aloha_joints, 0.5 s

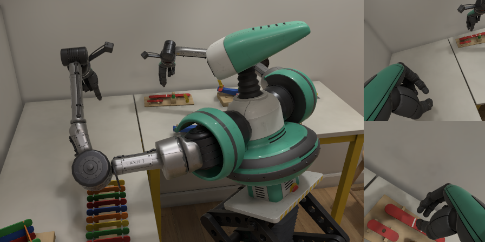R joints 114 32 -95 64 -120 79 -106, 743 -252 88, 0 1 -100, 78 -63 -1, 9, tips 15 36 124, 24 60 125, 7 60 125, -10 40 65, -21 39 59. L joints 88 60 -31 101 92 -92 23, 543 240 266, -11 -29 -95, -93 36 0, 3, tips 15 -34 124, 16 -60 126, 6 -44 75, -10 -40 66, -22 -39 60. Torso joints 116. Base. Camera -453 889 828, 60 -63 -50, -72 -69 1
[1.541, 1.039, -0.546, 1.771, 1.611, -1.605, 0.399, 0.03, 0.015, -0.034, 0.124, 0.016, -0.060, 0.126, 0.006, -0.044, 0.075, -0.010, -0.040, 0.066, -0.022, -0.039, 0.060, 1.982, 0.551, -1.656, 1.115, -2.090, 1.380, -1.843, 0.09, 0.015, 0.036, 0.124, 0.024, 0.060, 0.125, 0.007, 0.060, 0.125, -0.010, 0.040, 0.065, -0.021, 0.039, 0.059, 0.116, 0.000, 0.000, 0.000]

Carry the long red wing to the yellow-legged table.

[1.541, 1.038, -0.547, 1.769, 1.611, -1.605, 0.398, 0.03, 0.015, -0.034, 0.124, 0.015, -0.060, 0.126, 0.006, -0.044, 0.075, -0.010, -0.040, 0.066, -0.022, -0.039, 0.060, 1.950, 0.520, -1.664, 1.057, -2.103, 1.333, -1.856, 0.28, 0.015, 0.026, 0.125, 0.024, 0.067, 0.126, 0.007, 0.067, 0.126, -0.010, 0.040, 0.066, -0.020, 0.039, 0.059, 0.116, 0.000, 0.000, 0.000]
